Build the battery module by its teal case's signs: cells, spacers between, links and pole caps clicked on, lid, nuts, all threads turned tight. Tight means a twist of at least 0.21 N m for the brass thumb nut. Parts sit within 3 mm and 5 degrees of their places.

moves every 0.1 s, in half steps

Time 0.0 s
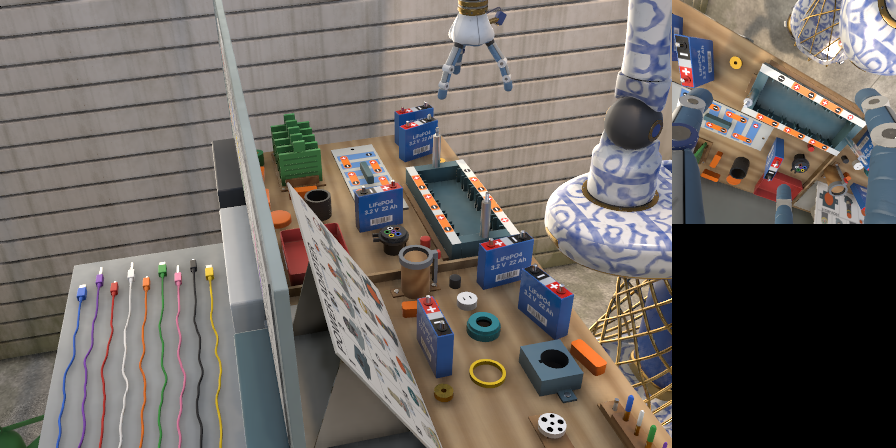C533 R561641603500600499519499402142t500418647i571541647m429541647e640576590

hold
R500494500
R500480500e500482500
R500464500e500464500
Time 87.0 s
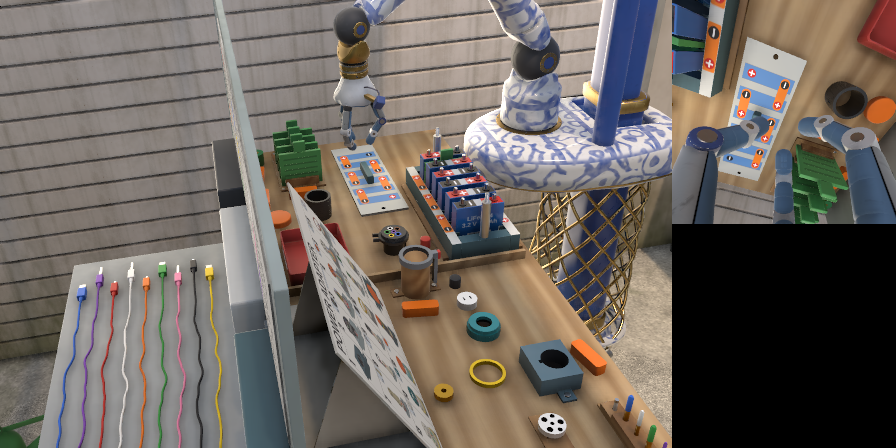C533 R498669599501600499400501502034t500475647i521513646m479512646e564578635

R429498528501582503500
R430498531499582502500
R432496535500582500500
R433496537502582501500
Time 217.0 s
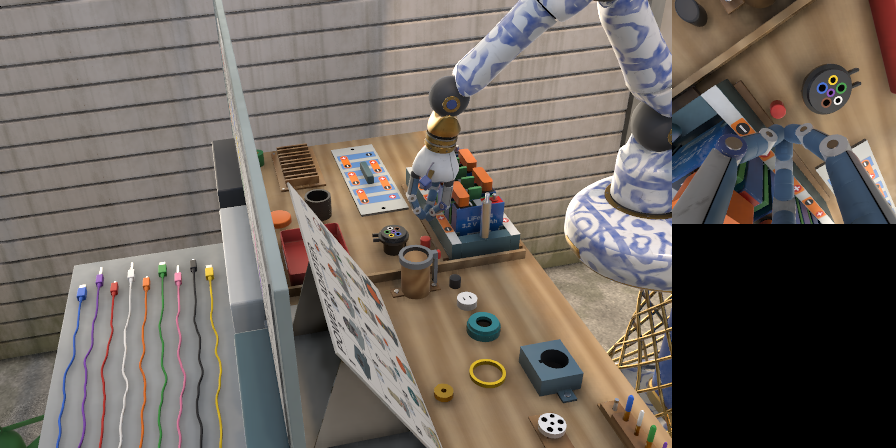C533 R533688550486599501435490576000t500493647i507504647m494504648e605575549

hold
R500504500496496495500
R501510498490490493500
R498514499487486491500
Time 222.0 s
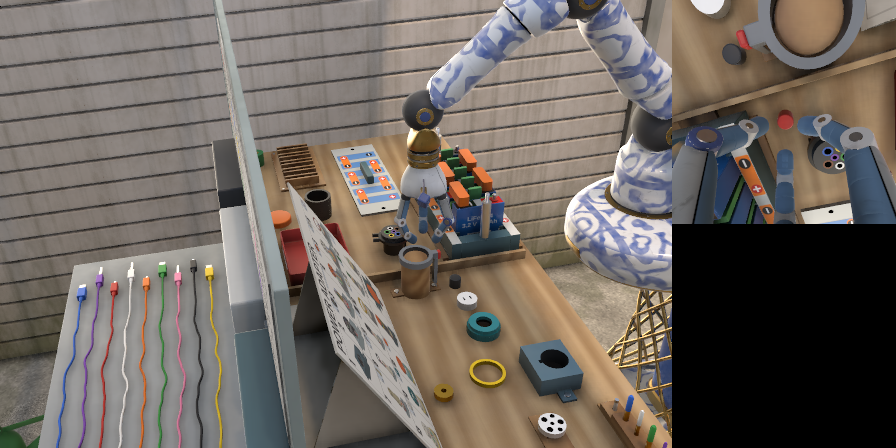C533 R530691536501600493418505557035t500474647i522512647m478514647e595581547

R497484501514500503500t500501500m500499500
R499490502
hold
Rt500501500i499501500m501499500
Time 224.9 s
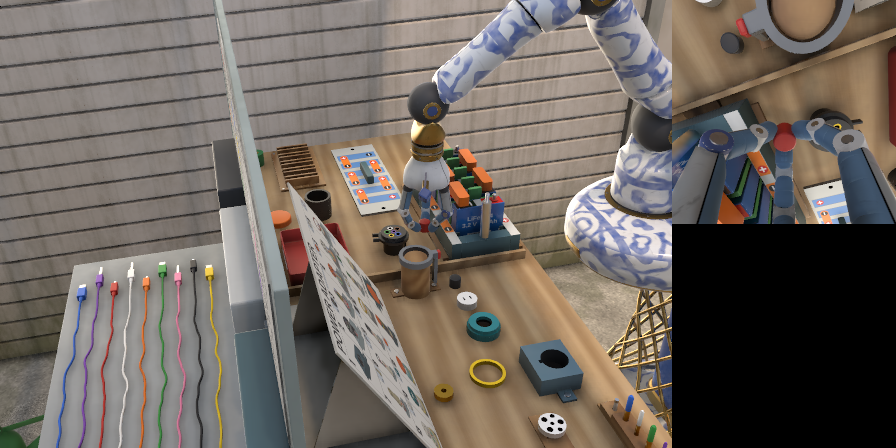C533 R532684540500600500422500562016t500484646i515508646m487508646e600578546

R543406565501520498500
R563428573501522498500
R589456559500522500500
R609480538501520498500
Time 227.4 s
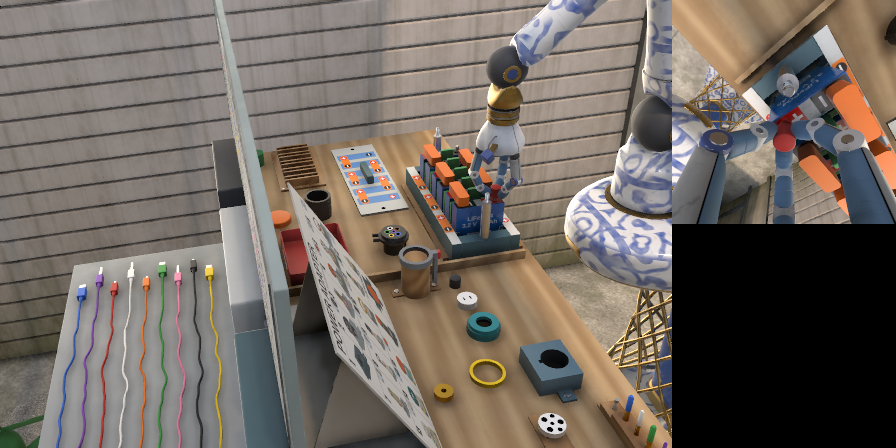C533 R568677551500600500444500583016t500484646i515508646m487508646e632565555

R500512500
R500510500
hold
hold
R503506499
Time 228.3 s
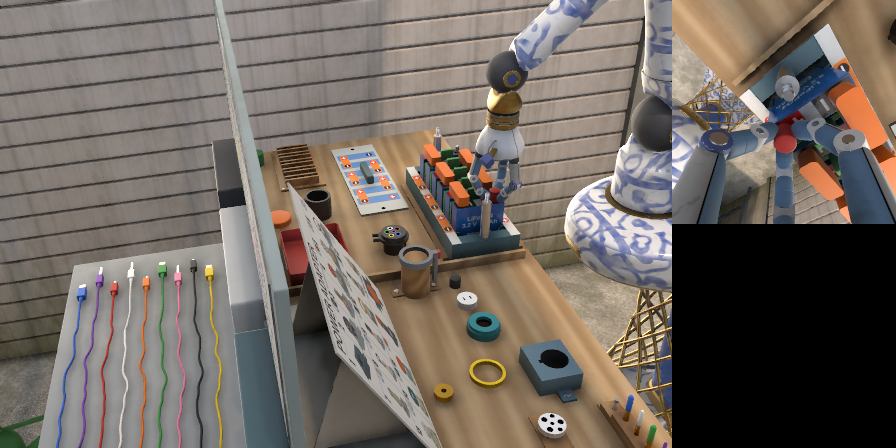C533 R567679551499600500444500583016t500485645i515509646m487508646e630565555

R503512499
Ri484491492m515490491
hold
Rt500508496i488493494m511493494
R503506499t500503499i496497498m504497498
R503502499t500499500i501500500m499500500
R501500498t500498500i501500500m499500500
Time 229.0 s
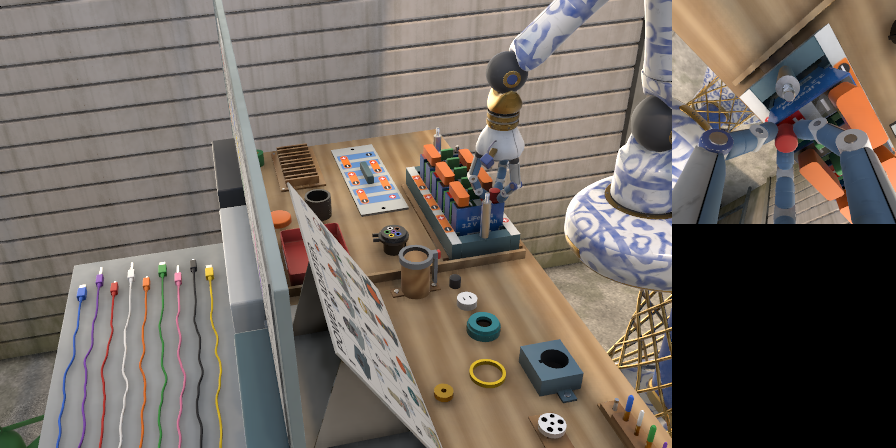C533 R568679551499600500444500583018t500484645i517510646m486509646e630565555

R501498498t500498500i501500500m498500500
R500482500t500497500i501500500m498501500
R499462497i502500500
R493440487500508500500t500495501i504502500m495502500
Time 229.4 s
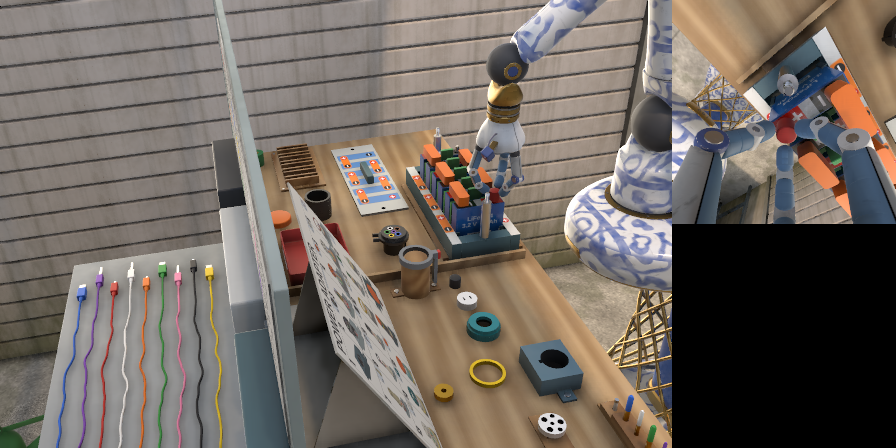C533 R568674551500600500444500583023t500481645i518510646m484510646e633565556

R483430473500518500500i503502500
R464442448498532499500t500496501
R447468421498546499500
R435498403501554498500
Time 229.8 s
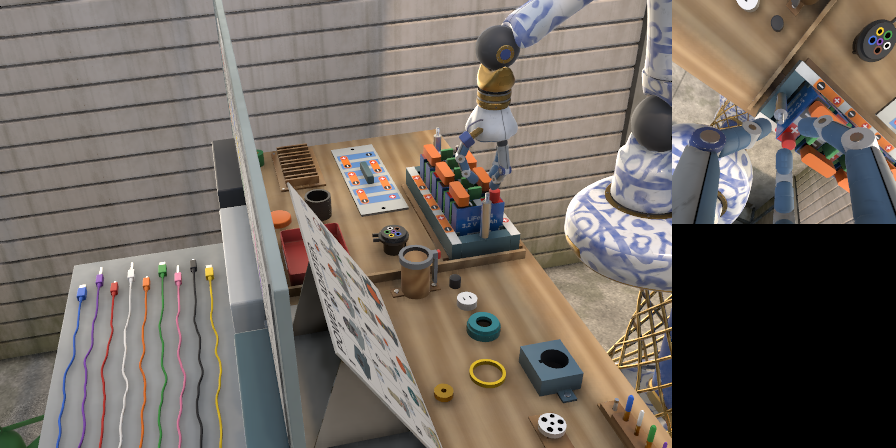C533 R559664538500600500468500595031t500477646i521512646m480512646e632565554

R434522398500556500500t500499500
R438548402499556502500
R444568412499558502500
R459584436499556502500
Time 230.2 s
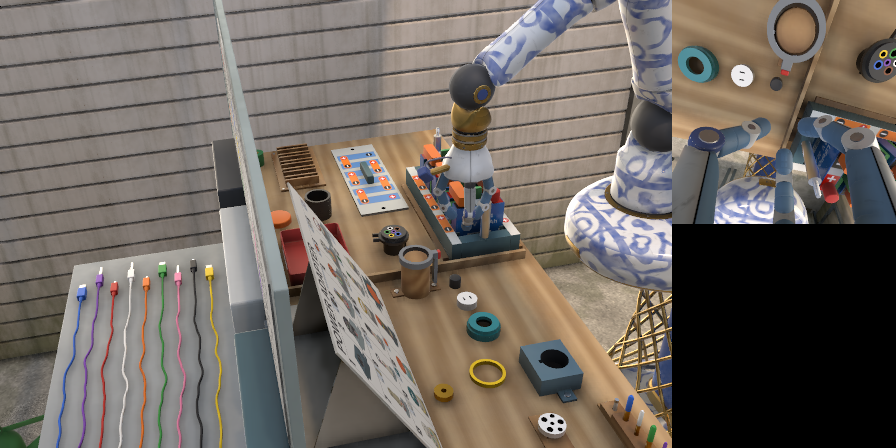C533 R547675519501600501509499600031t500476646i521512646m480512646e614571543

R475590458499550502500
R488576480498538504500
R495554493498526504500
R500528500
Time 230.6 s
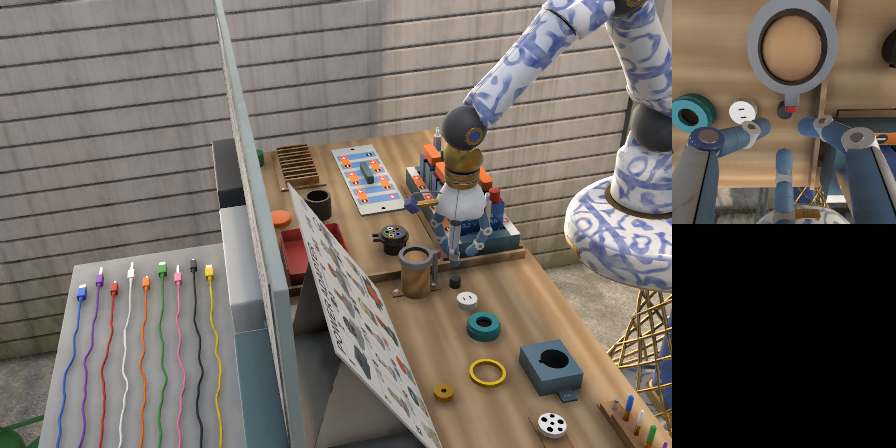C533 R544688514500600500532500595031t500476646i521512646m480512646e605577536

hold
hold
hold
hold
R499514502
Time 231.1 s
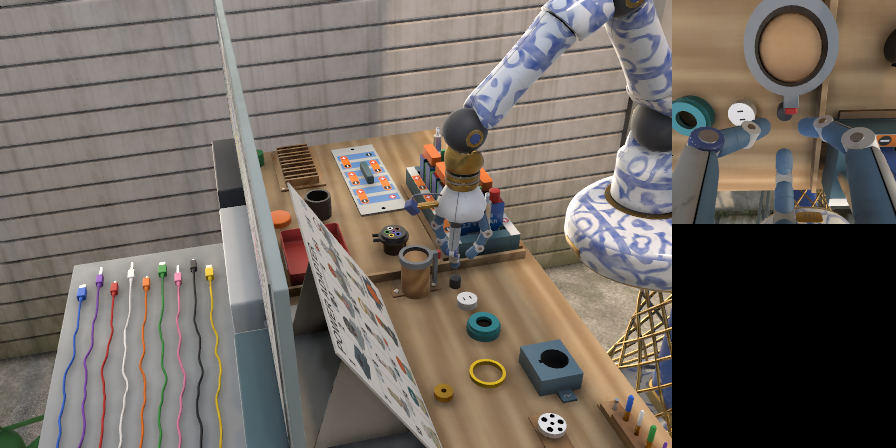C533 R544689515500600500533500594031t500476646i521512646m480512646e605577535

R499530502
R497538501
R500538500
R500536500
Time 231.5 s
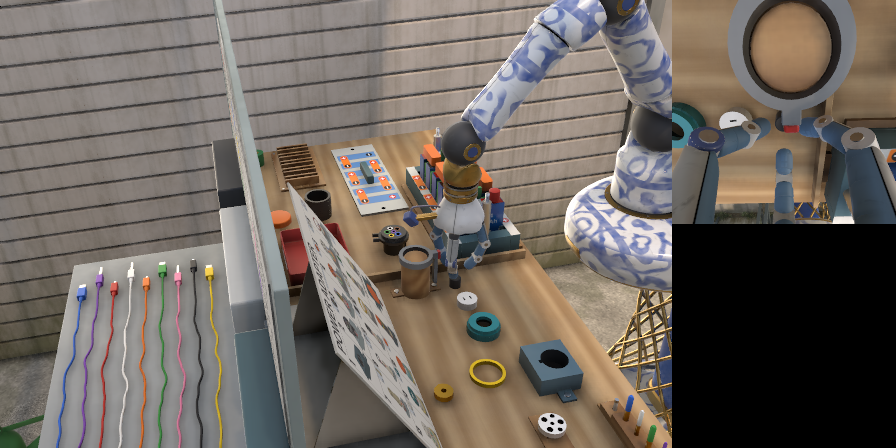C533 R544696515500600500533500594031t500476646i521512646m480512646e601580534

R500536500t500502500i499499500m502499500
R500532500t500505500i497498500m503498500
R502528501
R500516500t500505500i497498500m503498500
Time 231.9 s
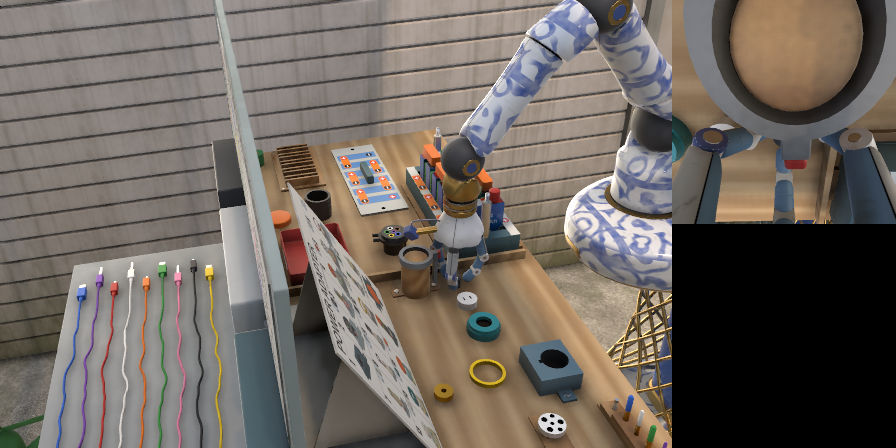C533 R544703515500600500533500594026t500480646i519511646m482511646e598583532

Rt500505500i496498500m504498500
Rt500505500
Rt500505500i496498500m504498500
Rt500501500i499499500m501499500
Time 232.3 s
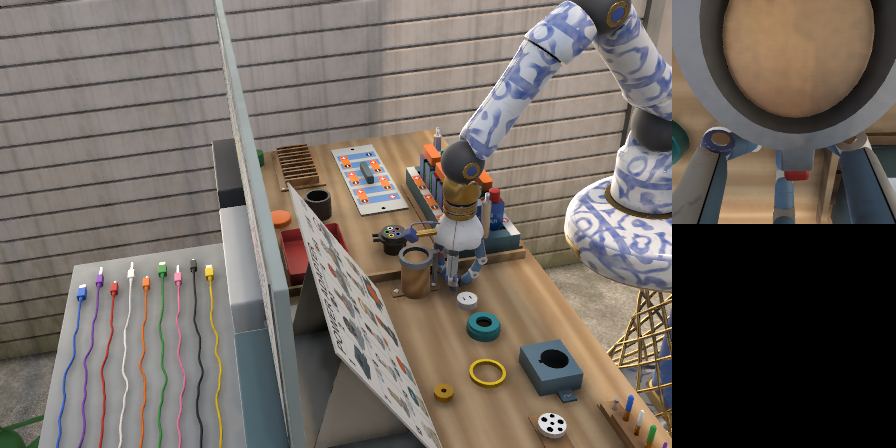C533 R544704515499600500533500594019t500485647i516510647m485509647e598583532

Rt500505497i493495496m507496496
Rt500510494i487492492m513492492
Rt500513493i484490490m516491490
R500496500i485491492m515491492
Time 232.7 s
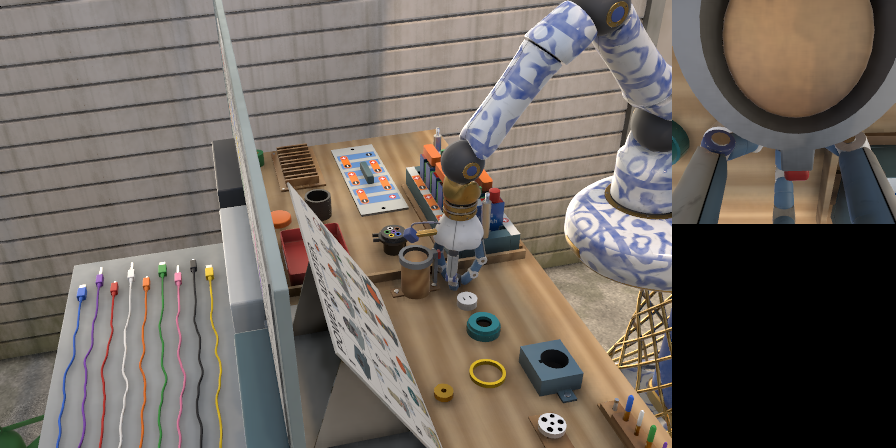C533 R544704515500600500533500594016t500485646i515509646m486508646e598583532

R499480502m515492492
R498462504500496500500
R495440513500480500500
R491426527500462500500
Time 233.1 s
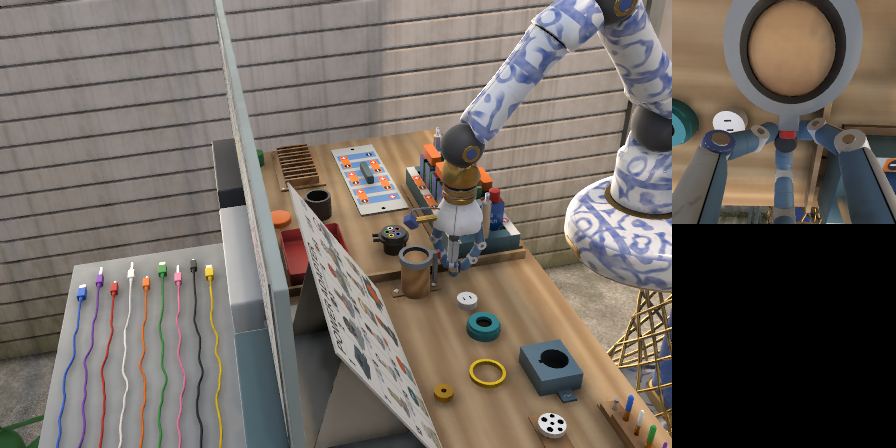C533 R543694517499600500523500597016t500486646i515509646m486508646e601580534

R487426543501442498500
R484434557501426498500
R483444568501418498500
R484450575500416500500
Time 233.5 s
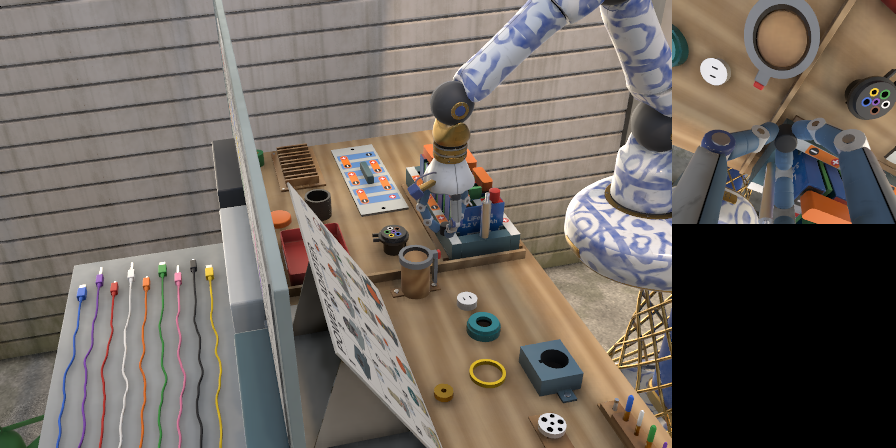C533 R540681529500600500470500595016t500486646i515509646m486508646e606575544

R486458579500418500500
R489464582501418498500
R493470584501416498500
R496474586500416500500
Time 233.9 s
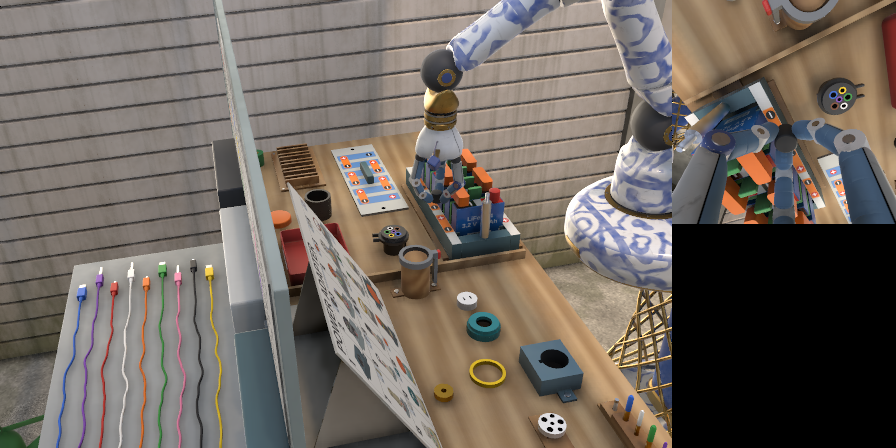C533 R538674546500600500421500562016t500486646i515509646m486508646e608573553

R502476587500416500500
R506478589500416500500
R509480588503416499500
R513482588503416499500
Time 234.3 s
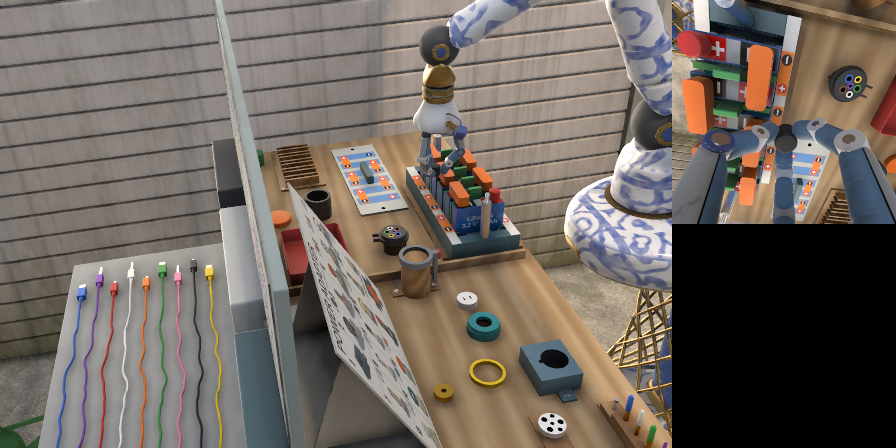C533 R539669565500600500400500505016t500486646i515509646m486508646e611571561

R518484586500416500500
R523486586500416500500
R527488586502416501500
R531490584503416499500
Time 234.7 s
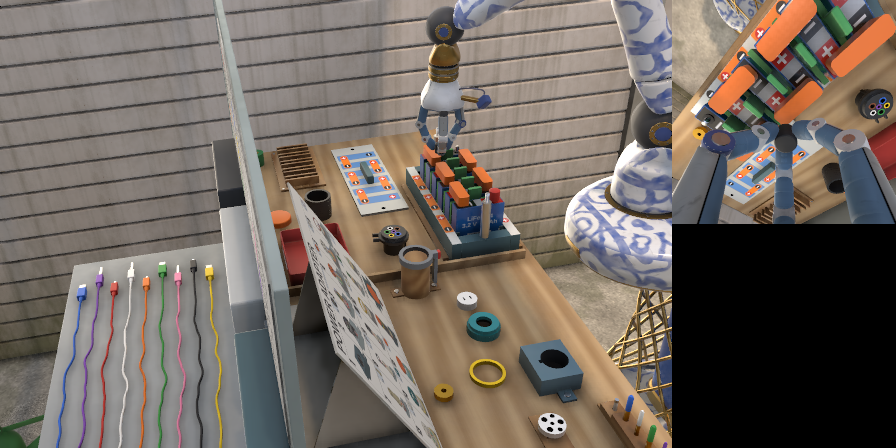C533 R544666583499600500415499448016t500486646i515509646m486508646e616570567

R536494582501416498500
R539500581501416498500
R541508578500420500500
R540516570502424501500
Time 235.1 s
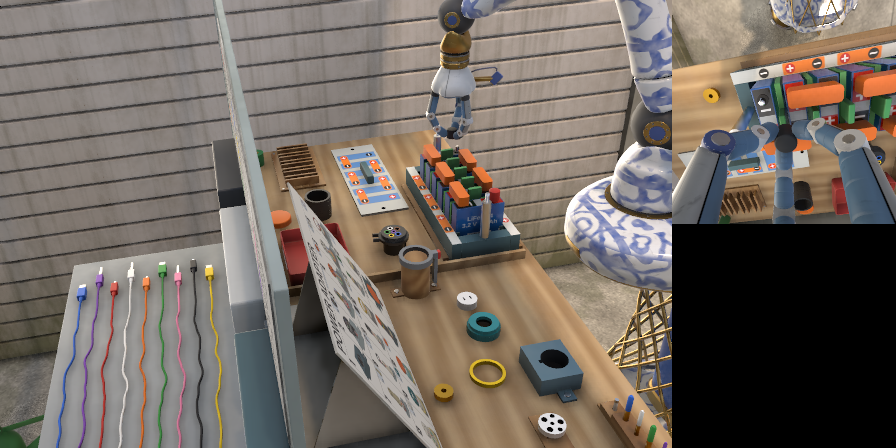C533 R553667600500600499459499409016t500486646i515509646m486508646e619569571

R531526550502442501500
R517530527502464501500
R508520511501482498500
R503508504
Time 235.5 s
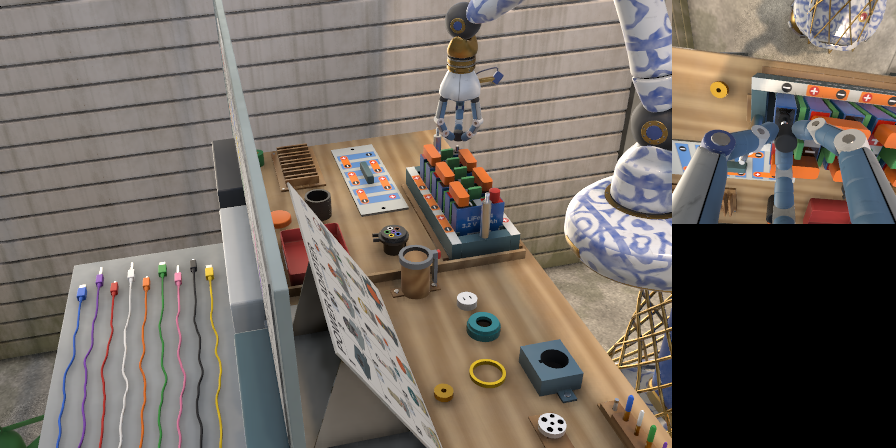C533 R556672606500600500482500402016t500486646i515509646m486508646e619570575

hold
hold
hold
R500504500
R500508500
